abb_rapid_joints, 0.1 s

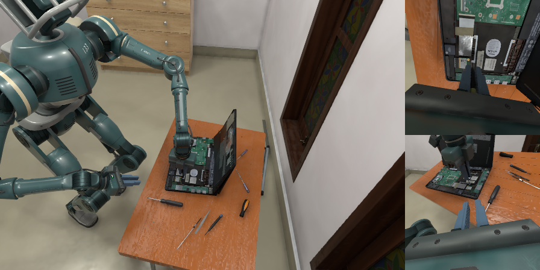R joints -3 40 -34 114 -126 28 -27, 393 -85 135, 52 71 -48, 80 -60 -1, 14. L joints 78 14 -119 66 90 -56 -19, 505 91 64, 1 1 -100, 97 25 1, 9. Torso joints 238. Base. Camera 894 -559 1069, -30 64 -71, 88 47 5
T_ROB_R: MoveAbsJ [-3.4,40.0,-33.8,114.3,-125.9,28.0,-27.3], vmax, fine, tool0;
T_ROB_R: g_MoveTo 13.5;
T_ROB_L: MoveAbsJ [77.6,13.5,-118.8,66.4,90.5,-56.5,-19.4], vmax, fine, tool0;
T_ROB_L: g_MoveTo 8.9;
Set_torso [238.2];
Set_base [0.0,0.0,0.0];

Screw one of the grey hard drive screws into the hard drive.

T_ROB_R: MoveAbsJ [-3.4,40.0,-33.8,114.3,-125.8,27.9,-27.3], vmax, fine, tool0;
T_ROB_L: MoveAbsJ [77.5,13.8,-118.8,66.8,90.0,-56.1,-50.1], vmax, fine, tool0;
T_ROB_L: g_MoveTo 0.0;
Set_base [0.0,0.1,0.0];
